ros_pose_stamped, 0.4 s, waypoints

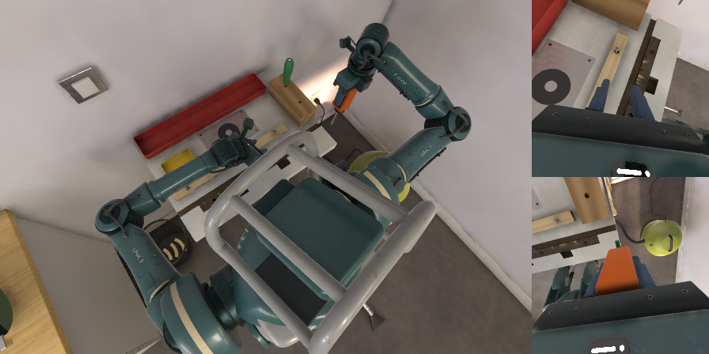R 306 -441 199, 0 0 -100, -1 -100 0, 42. L 374 -168 68, 12 -65 -75, -99 -17 -1, 38. Base. Camera 43 95 884, 27 -25 -93, -60 -80 4
right_pose: {position: {x: 0.3062, y: -0.4407, z: 0.1988}, orientation: {x: 1.000, y: -0.005, z: 0.002, w: 0.000}}
right_gripper: {position: 0.0418}
left_pose: {position: {x: 0.3737, y: -0.1682, z: 0.0681}, orientation: {x: 0.715, y: -0.604, z: 0.271, w: 0.224}}
left_gripper: {position: 0.0378}
base: {forward: 0.0000, left: 0.0000, turn_left: 0.000}

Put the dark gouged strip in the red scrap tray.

right_pose: {position: {x: 0.3061, y: -0.4404, z: 0.2002}, orientation: {x: 1.000, y: -0.005, z: 0.002, w: 0.001}}
right_gripper: {position: 0.0318}
left_pose: {position: {x: 0.3325, y: -0.0619, z: 0.0526}, orientation: {x: 0.670, y: -0.662, z: 0.235, w: 0.239}}
base: {forward: -0.0002, left: 0.0000, turn_left: 0.000}
